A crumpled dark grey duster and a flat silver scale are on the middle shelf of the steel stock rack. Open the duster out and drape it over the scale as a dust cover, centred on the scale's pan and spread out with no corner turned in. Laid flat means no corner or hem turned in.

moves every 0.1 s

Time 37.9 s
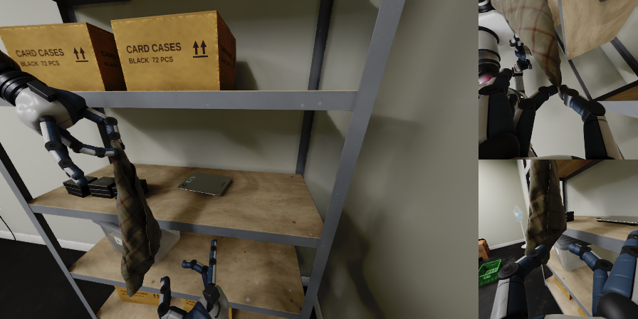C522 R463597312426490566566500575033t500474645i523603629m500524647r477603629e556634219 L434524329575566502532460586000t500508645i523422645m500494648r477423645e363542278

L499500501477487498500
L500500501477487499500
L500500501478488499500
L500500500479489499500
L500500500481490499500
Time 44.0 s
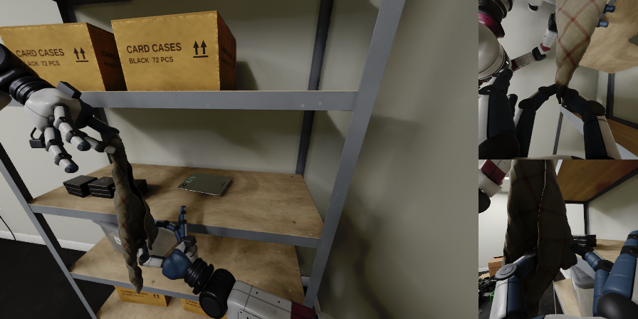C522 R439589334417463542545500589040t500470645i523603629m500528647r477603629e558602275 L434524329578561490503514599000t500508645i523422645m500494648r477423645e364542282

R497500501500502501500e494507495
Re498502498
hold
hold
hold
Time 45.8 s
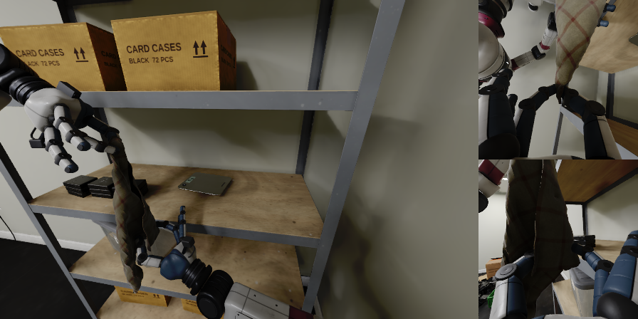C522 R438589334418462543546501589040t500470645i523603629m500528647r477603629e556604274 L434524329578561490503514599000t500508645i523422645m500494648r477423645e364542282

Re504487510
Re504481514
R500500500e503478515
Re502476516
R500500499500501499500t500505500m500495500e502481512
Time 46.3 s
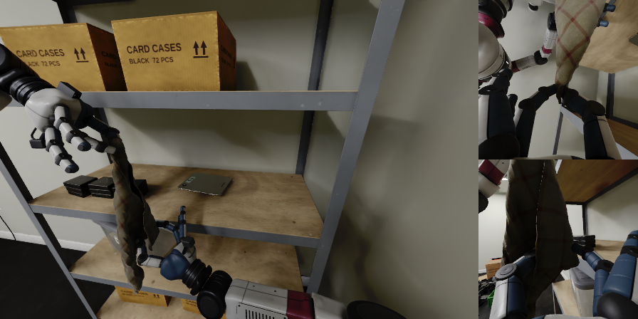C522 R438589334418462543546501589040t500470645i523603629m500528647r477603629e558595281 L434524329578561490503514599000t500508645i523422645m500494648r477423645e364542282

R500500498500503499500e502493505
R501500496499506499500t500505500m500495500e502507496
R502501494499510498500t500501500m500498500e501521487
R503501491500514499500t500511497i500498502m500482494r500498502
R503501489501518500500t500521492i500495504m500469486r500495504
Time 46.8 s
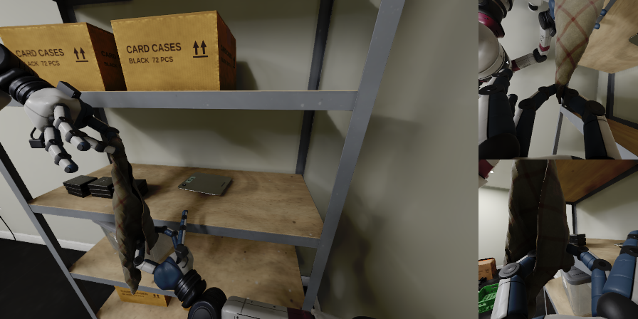C522 R439589332426464557561500579017t500479644i523602630m500514644r477602630e558600277 L434524329578561490503514599000t500508645i523422645m500494648r477423645e364542282

R503501489502518501500t500523491i500492506m500469485r500492506
R503502490502516502500t500513496i500494505m500486495r500494505
R502502493502513503500t500506499i500494505m500496500r500494505
R501501496502508502500t500503500i500493505m500500502r500493505
R500500498502504501500t500502500m500502502
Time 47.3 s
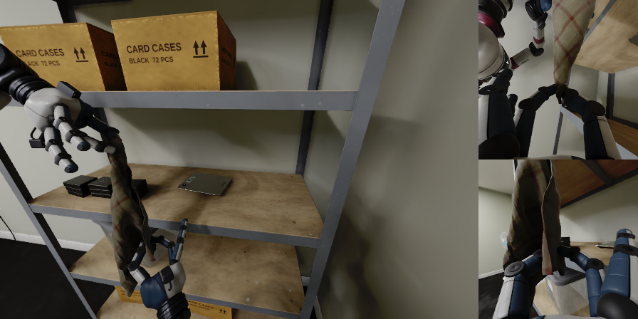C522 R441590328442460571578500563001t500487642i523591639m500505642r477591639e552609269 L434524329578561490503514599000t500508645i523422645m500494648r477423645e364542282

Rt500501501m500503503
Rt500500501i500497502m500504502r500497502
R500500500t500499501i500499501m500503502r500499501
Rt500499501i500501499m500503502r500501499
Rt500499501i500504497r500504497
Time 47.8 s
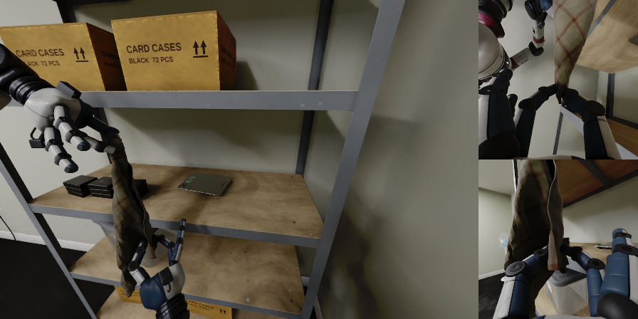C522 R440590328443460571578500562005t500487644i523588640m500509645r477588640e551610268 L434524329578561490503514599000t500508645i523422645m500494648r477423645e364542282

Ri500506496m500502501r500506496
Ri500506495r500506495
Ri500505496r500505496
Ri500504497r500504497
Ri500504497r500504497
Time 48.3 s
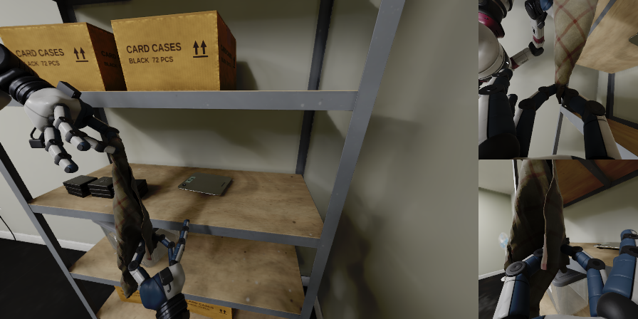C522 R440590328443460571578500562008t500486644i523597634m500511646r477597634e551610268 L434524329578561490502514599000t500508645i523422645m500494648r477423645e364542282

hold
Ri500502498r500502498
hold
hold
Ri500501499r500501499
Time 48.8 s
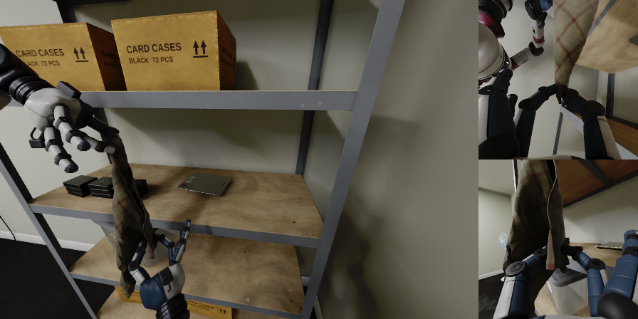C522 R440590328443460571578500562008t500486644i523599632m500511646r477599632e551610268 L434524329578561490502514599000t500508645i523422645m500494648r477423645e364542282

hold
hold
hold
hold
hold
Ri500501500r500501500
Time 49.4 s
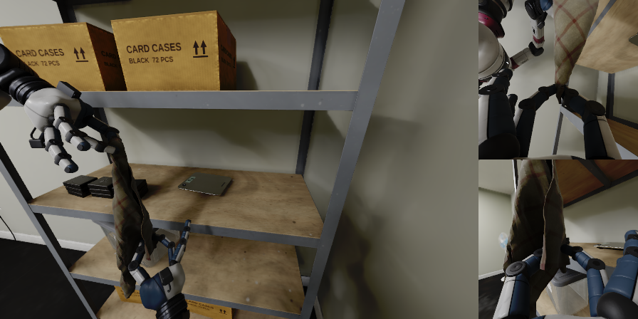C522 R440590328443460571578500563008t500486644i523600631m500511646r477600631e551610268 L434524329578561490503514599000t500508645i523422645m500494648r477423645e364542282

Rt500499500
hold
hold
hold
Ri500501499r500501499
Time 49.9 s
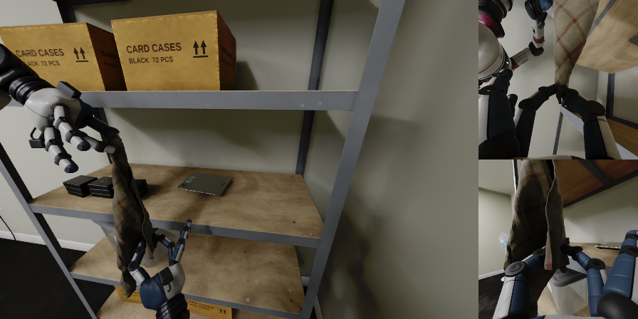C522 R440590328443460571578500563008t500485644i523601631m500511646r477601631e551610268 L434524329578561490503514599000t500508645i523422645m500494648r477423645e364542282

hold
Rm500502501
Rt500495501m500506501
R501500499t500491501i500501499m500511501r500501499
R502500499t500489500m500512500
R503501498500499500500t500492500
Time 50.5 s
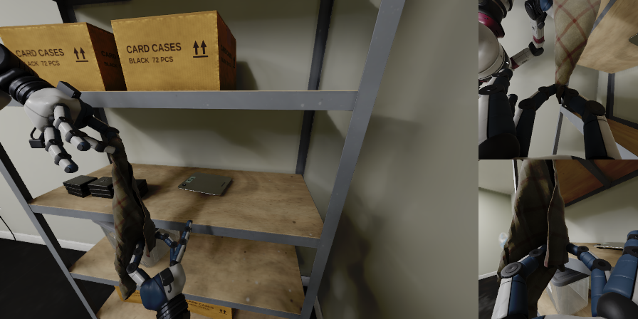C522 R441590328443460571578500563028t500477645i523602629m500522647r477602629e552610268 L434524329578561490503514599000t500508645i523422645m500494648r477423645e364542282

R504501497500497500500
R506500496500496500500
R506500495500496500500
R505500495500497500500
R504501497
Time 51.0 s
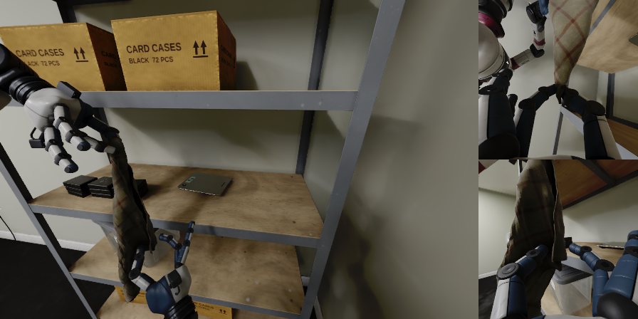C522 R444590325439460568574500567034t500474645i523602629m500525647r477602629e557609269 L434524329578561490503514599000t500508645i523422645m500494648r477423645e364542282

R502500498500499501500
hold
hold
hold
hold
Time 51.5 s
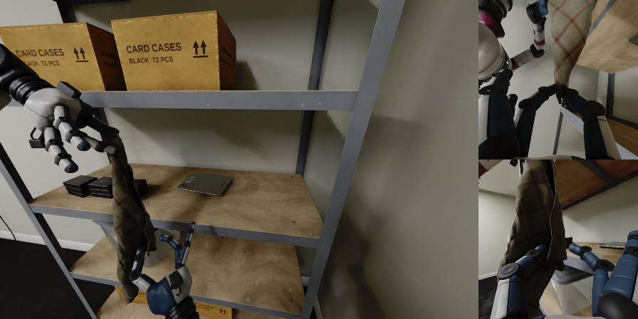C522 R444590325439459568574500567034t500474645i523602629m500525647r477602629e558609269 L434524329578561490502514599000t500508645i523422645m500494648r477423645e364542282

hold
hold
hold
hold
hold
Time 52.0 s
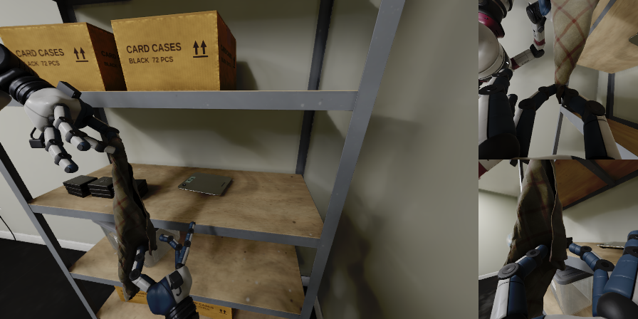C522 R444590325439459568574500567034t500474645i523602629m500525647r477602629e558609269 L434524329578561490503514599000t500508645i523422645m500494648r477423645e364542282

hold
hold
hold
hold
hold
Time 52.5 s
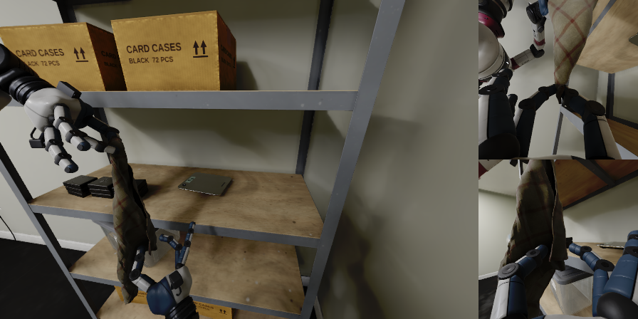C522 R444590325439459568574500567034t500474645i523602629m500525647r477602629e557609269 L434524329578561490503514599000t500508645i523422645m500494648r477423645e364542282

hold
hold
hold
hold
hold
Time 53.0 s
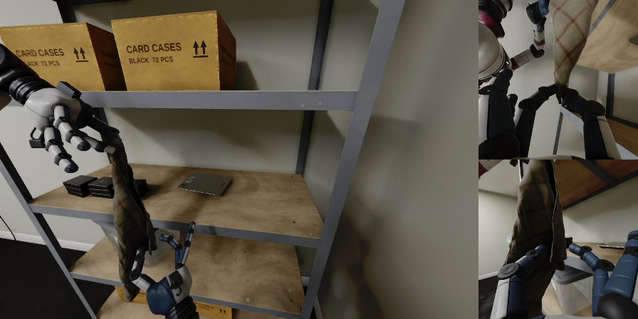C522 R444590325439459568574500567034t500474645i523602629m500525647r477602629e557609269 L434524329578561490503514599000t500508645i523422645m500494648r477423645e364542282

hold
hold
hold
hold
hold
Rt500503500m500498500
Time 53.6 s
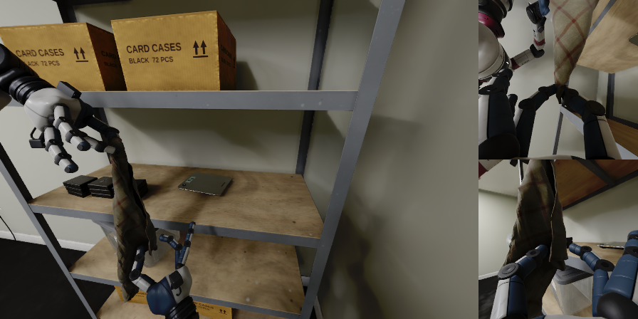C522 R444590325439459568574500567034t500474645i523602629m500525647r477602629e557609269 L434524329578561490503514599000t500508645i523422645m500494648r477423645e364542282

Rt500505500m500495500
Rt500505500
Rt500505500m500495500
Rt500505500m500495500
Rt500505500m500495500
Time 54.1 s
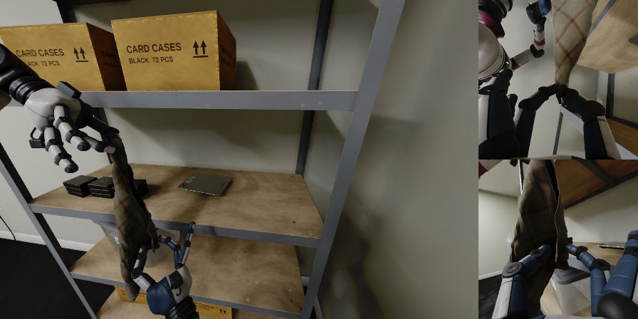C522 R444590325439459568574500567020t500481645i523602629m500518647r477602629e557609269 L434524329578561490503514599000t500508645i523422645m500494648r477423645e364542282

Rt500505500m500495500
Rt500505500m500495500
Rt500505500m500495500
Rt500505500m500495500
Rt500505500m500495500
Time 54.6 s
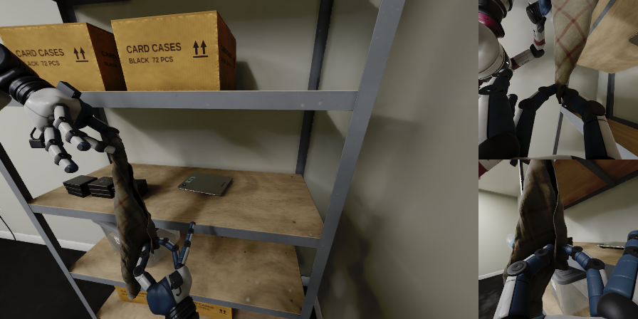C522 R444590325439459568574500567006t500487645i523602629m500511647r477602629e557609269 L434524329578561490503514599000t500508645i523422645m500494648r477423645e364542282

Rt500505500m500495500
Rt500505500m500495500
Rt500505500m500495500
Rt500505500m500494500
Rt500507499m500493499
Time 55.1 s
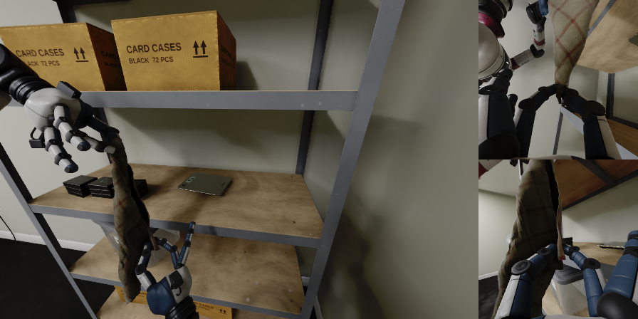C522 R444590325439459568574500567000t500490646i523602629m500508648r477602629e557609269 L434524329578561490503514599000t500508645i523422645m500494648r477423645e364542282

Rt500507497m500491496
Rt500519491i500496504m500473485r500496504
Rt500529483i500494505m500459472r500494505
Rt500532479i500494505m500454465r500494505
Ri500494505r500494505
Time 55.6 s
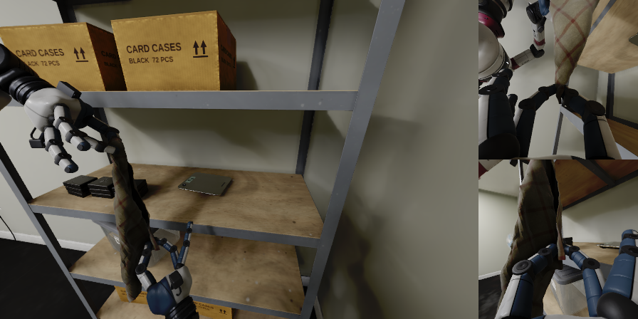C522 R444590325439459568574500567000t500491646i523597634m500508648r477597634e557609269 L434524329578561490503514599000t500508645i523422645m500494648r477423645e364542282

Rt500532479i500494505r500494505
Ri500493505r500493505
hold
hold
Ri500496502r500496502
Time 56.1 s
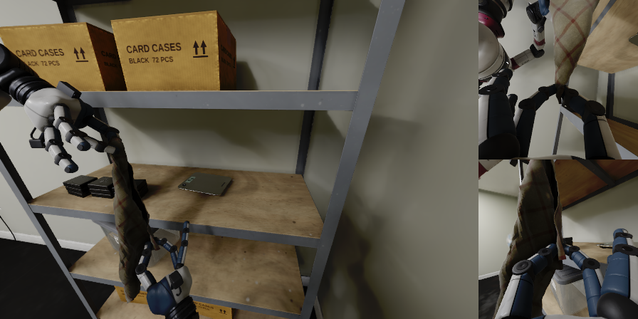C522 R444590325439459568574501567000t500491646i523589640m500508648r477589640e557609269 L434524329578561490503514599000t500508645i523422645m500494648r477423645e364542282

Ri500496502r500496502
Ri500495503r500495503
R501500501500500499500i500495503r500495503e501502498
R503499501499500498500 L498500501500499500500
R505497500497499496500i500498501r500498501 L497501502499498500500
R509493500495499492500 L495502503499497500500
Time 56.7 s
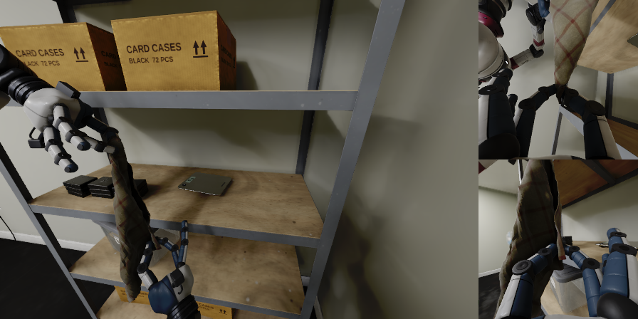C522 R445590325437463568573500568000t500491646i523582644m500508648r477582644e560609269 L434524329578561490501514599000t500508645i523422645m500494648r477423645e364542281

R513490500493499489500 L492502504499496501500
R516487500491497486500i500499500r500499500 L490502505498494501500
R518484501489496483500 L487503507497492500500
R519482502488496481500i500498500r500498500 L484505510497491500500
R519480502488497480500i500497501r500497501 L481506513496489500500
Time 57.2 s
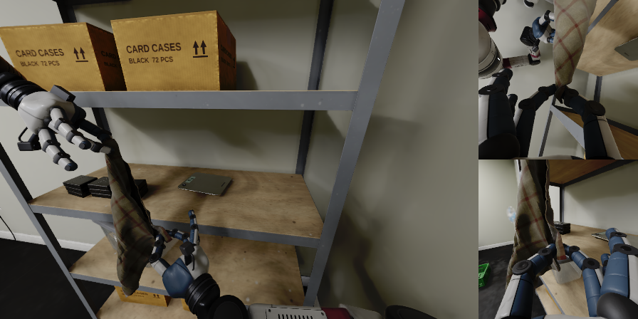C522 R452584325428488569570493571000t500491646i523580644m500508648r477580644e575591281 L429525332579561496491517598000t500508645i523422645m500494648r477423645e363543278

R520476503488498480500 L478507517495487500500
R520473504489500480500 L476509520494486499500
R518470506490501481500 L474511522494484498500
R514466507491502482500 L472513524494483497500
R510463507493503483500e496418497 L473515525493483497500
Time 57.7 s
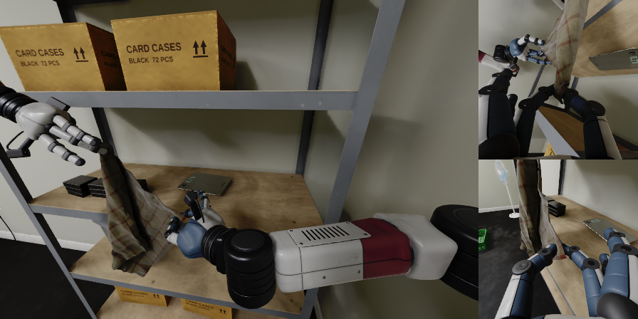C522 R463570328430527567565483574000t500491646i523578645m500508648r477578645e583545290 L416530343580560510467528590000t500507644i523422645m500494648r477423645e361544274

R506461507494503484500e492426491 L475517525493484497500
R502460508495502487500 L478518525494485497500
R499460507496502489500 L480517522495487497500
R498464507497502491500 L483516519496489498500
R498471506498501492500 L486514516496490498500
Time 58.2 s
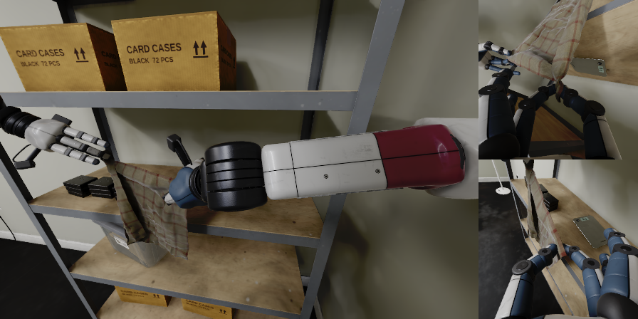C522 R465548332443549566563473573000t500491646i523578645m500508648r477578645e576513284 L403540357578557525446541574000t500507644i523422645m500494649r477423645e360546273

R499481504499501495500 L491509512497493498500
R499489502499501497500 L495505507499496499500
R500495501
hold
hold
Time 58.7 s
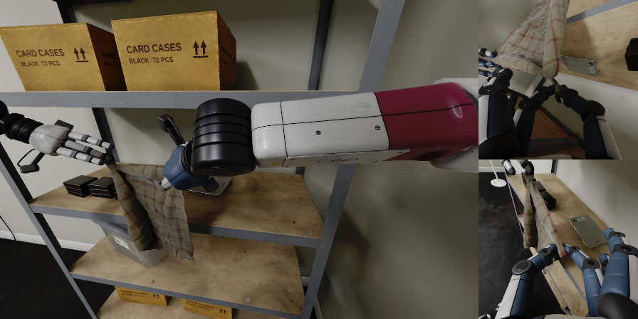C522 R464543333447553566562471573000t500491646i523578645m500508648r477578645e573507281 L400543360577556529442544569000t500507644i523422645m500494649r477423645e360546272

hold
hold
hold
hold
hold
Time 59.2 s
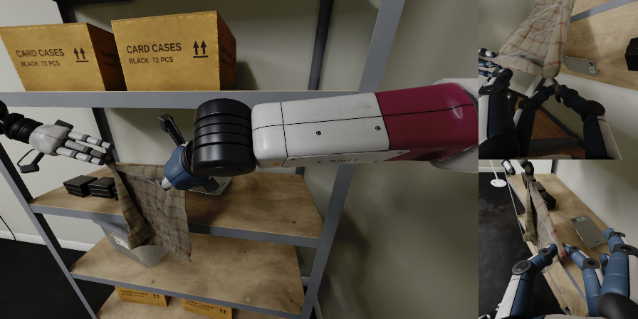C522 R464543333447553566562471573000t500491646i523578645m500508648r477578645e574507281 L400543360577556529442544569000t500507644i523422645m500494649r477423645e360546272

hold
hold
hold
hold
hold
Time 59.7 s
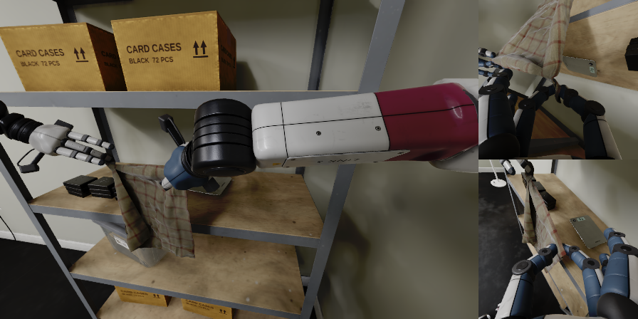C522 R464543333447553566562471573000t500491646i523578645m500508648r477578645e574507281 L400543360577556529442544569000t500507644i523422645m500494649r477423645e360546272

hold
hold
hold
hold
hold
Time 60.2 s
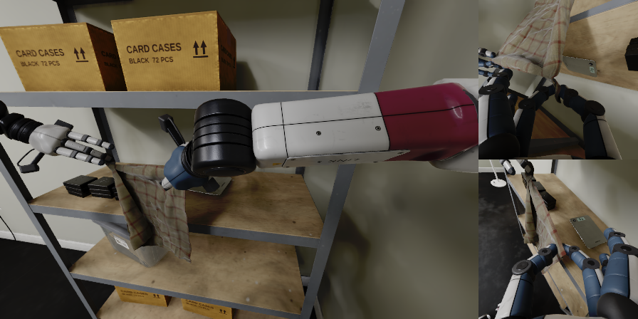C522 R464543333447553566562471573000t500491646i523578645m500508648r477578645e574507281 L400543360577556529442544569000t500507644i523422645m500494649r477423645e360546272

hold
hold
hold
hold
hold
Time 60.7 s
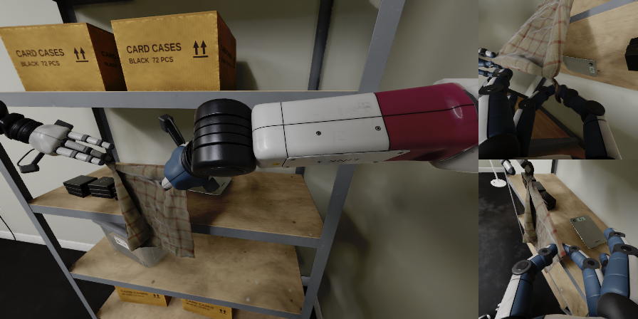C522 R464543333447553566562471573000t500491646i523578645m500508648r477578645e574507281 L400543360577556529442544569000t500507644i523422645m500494649r477423645e360546272

hold
hold
hold
hold
hold
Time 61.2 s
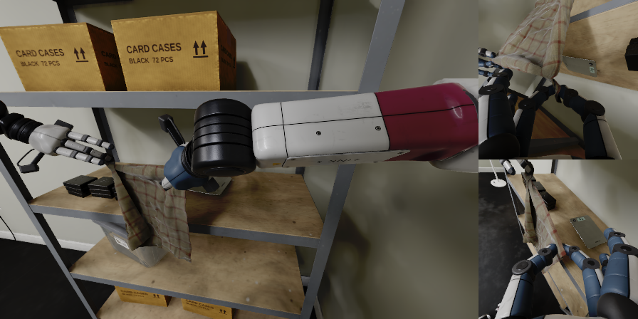C522 R464543333447553566562471573000t500491646i523578645m500508648r477578645e574507281 L400543360577556529442544569000t500507644i523422645m500494649r477423645e360546272

hold
hold
hold
hold
hold
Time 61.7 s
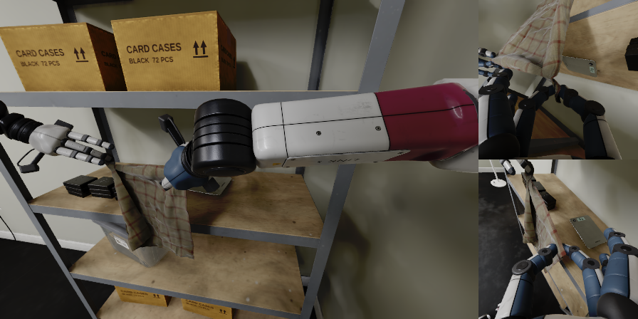C522 R464543333447553566562471573000t500491646i523578645m500508648r477578645e574507281 L400543360577556529442544569000t500507644i523422645m500494649r477423645e360546272

hold
hold
hold
hold
hold
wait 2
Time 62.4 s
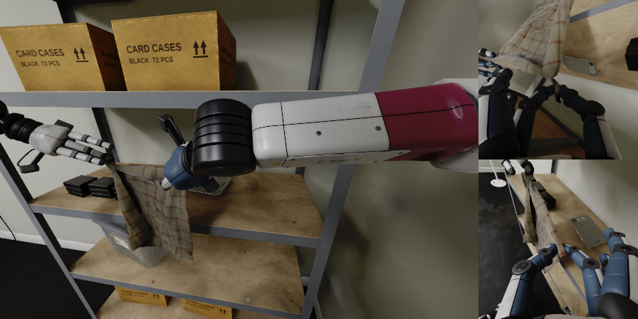C522 R464543333447553566562471573000t500491646i523578645m500508648r477578645e574507281 L400543360577556529442544569000t500506644i523422645m500493649r477423645e360546272

hold
hold
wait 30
L500500500503502501500
L500501499507505502500
L499502498513510504500
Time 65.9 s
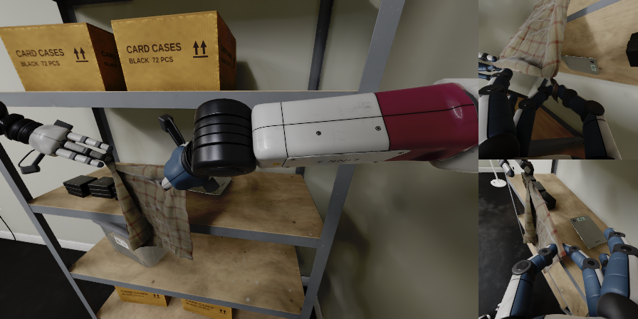C522 R464543333447553566562471573000t500491646i523578645m500508648r477578645e574507281 L400543360578556529445537575000t500505643i523422645m500493649r477423645e360546272

L499502498519514507500
L499503497525519509500
L500503496530522511500
L499504496533524512500
L499504496534525512500
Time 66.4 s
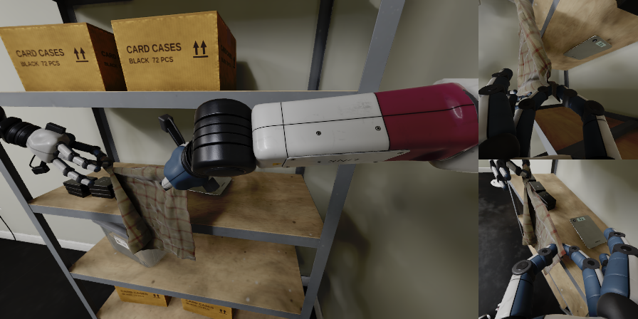C522 R464543333447553566562471573000t500491646i523578645m500508648r477578645e574507281 L400545358578555528477484596000t500505643i523422645m500493649r477423645e359546270

L499504497535525512500
L499503497535525512500
L498503497535524512500t500475484
L498503497535524512500
L498502498535524512500
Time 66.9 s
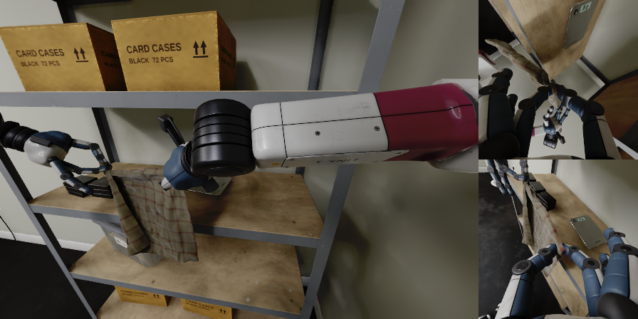C522 R464543333447553566562471573000t500491646i523578645m500508648r477578645e573507281 L400546356579554528525429566000t500504643i523422645m500493649r477423645e359547268

L498502499535524512500
L498502499536524512500
L498501500536523513500
L497500501536523513500m500547462
L497500501536523514500
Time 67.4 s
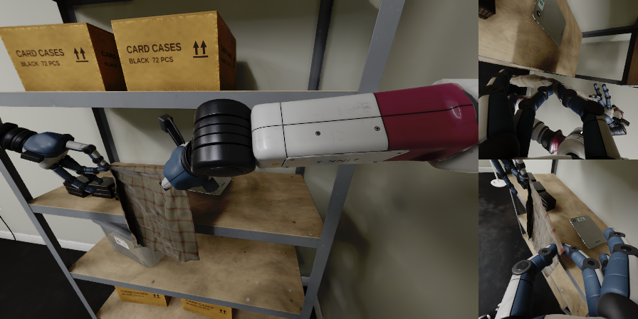C522 R464543333447553566562471573000t500491646i523578645m500508648r477578645e573507281 L399547356579554528558418494000t500504643i523422645m500492649r477423645e359548268

L498500501535523514500
L498499502535523514500
L498498503535523514500
L498498503535523514500
L498499502534523514500
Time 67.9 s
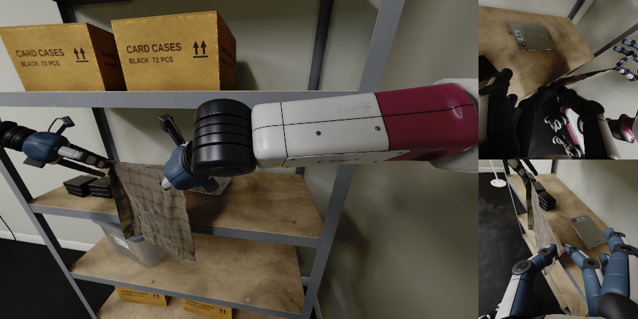C522 R464543333447553566562471573000t500491646i523578645m500508648r477578645e574507281 L398546358578555530556461427000t500504643i523422645m500492649r477423645e359548268

L498499502533522514500
L499498502529519512500
L499498502523516510500
L499499502516511507500
L499500501510506504500
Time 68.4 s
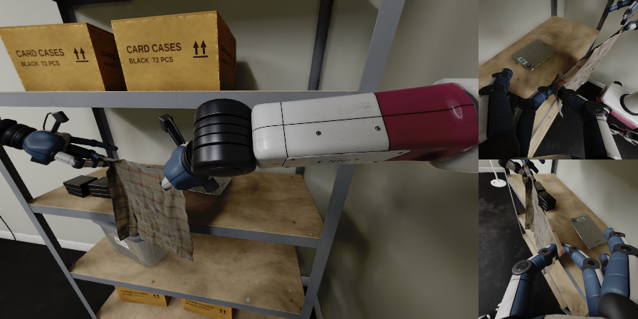C522 R464543333447553566562471573000t500491646i523578645m500508648r477578645e574507281 L398546359576556532535506406000t500504643i523422645m500492649r477423645e359548269

L499500500505503502500
hold
R500500500
hold
L500500500
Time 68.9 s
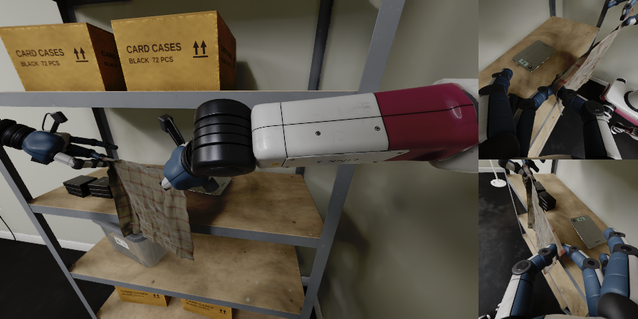C522 R464543333447553566562471573000t500491646i523578645m500508648r477578645e573507281 L397546358576556532533509406000t500504642i523422645m500492649r477423645e359548269

hold
hold
hold
hold
hold
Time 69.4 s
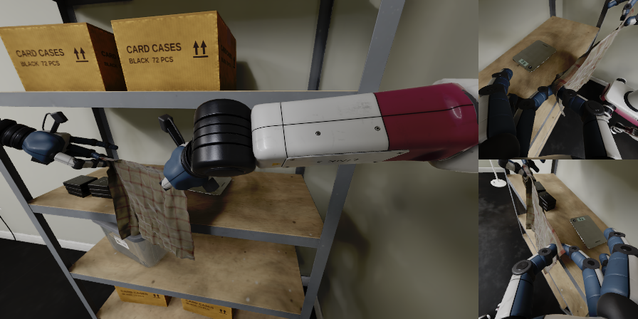C522 R464543333447553566562471573000t500491646i523578645m500508648r477578645e573507281 L398546359576556532533509406000t500504642i523422645m500492649r477423645e359548269

hold
hold
hold
hold
hold
